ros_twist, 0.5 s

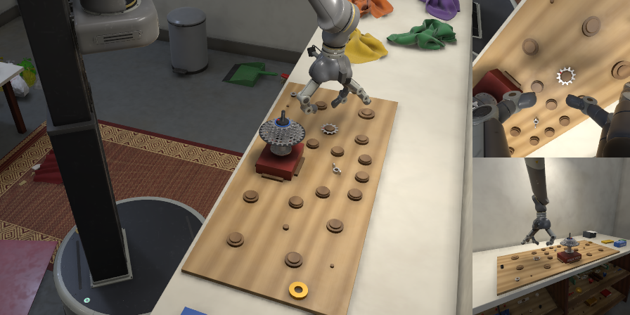R 592 -183 113, -2 2 -100, 99 14 -2, 48, tips 0 -37 158, 30 125 157, 0 35 160, -30 124 157. Base. Camera 22 -1267 924, 21 74 -64, 96 -28 -1

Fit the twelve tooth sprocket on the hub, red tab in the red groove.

twist: {linear: {x: 0.067, y: 0.035, z: -0.139}, angular: {x: -0.04, y: -0.03, z: 0.21}}
gripper: {position: 0.048}
thumb: {thumb_x: 0.000, thumb_y: 0.000, thumb_z: 0.000}
index: {index_x: 0.000, index_y: 0.000, index_z: 0.000}
middle: {middle_x: 0.000, middle_y: 0.000, middle_z: 0.000}
ring: {ring_x: 0.000, ring_y: 0.000, ring_z: 0.000}
cmd_vel: {linear: {x: 0.000, y: 0.000}, angular: {z: 0.000}}
